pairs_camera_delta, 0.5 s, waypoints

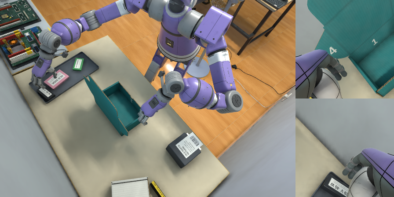R -501 -88 973, -10 49 87, -59 68 -44, 60, tips 15 9 125, 21 84 125, 4 85 125, -12 85 121. L 9 72 884, 2 48 88, 84 -48 25, 61, tips 15 -9 124, 21 -85 126, 4 -85 125, -13 -85 122. Base. Camera 960, 10 -49 -87

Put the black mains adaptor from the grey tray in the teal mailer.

R: position x=-46 y=+37 z=+5 rotation rx=+0.0 ry=-0.2 rz=+0.2 thumb thumb_x=+0 thumb_y=-1 thumb_z=+0 index index_x=+0 index_y=+0 index_z=+0 middle middle_x=+0 middle_y=-1 middle_z=+0 ring ring_x=+0 ring_y=+0 ring_z=+0 | L: position x=+0 y=+1 z=+0 rotation rx=+0.1 ry=+0.0 rz=+0.0 grip=+1 thumb thumb_x=+0 thumb_y=+0 thumb_z=+0 index index_x=+0 index_y=+0 index_z=+0 middle middle_x=+0 middle_y=+0 middle_z=+0 ring ring_x=+0 ring_y=+0 ring_z=+0 | base forward=+0 left=+0 turn_left=+0.0
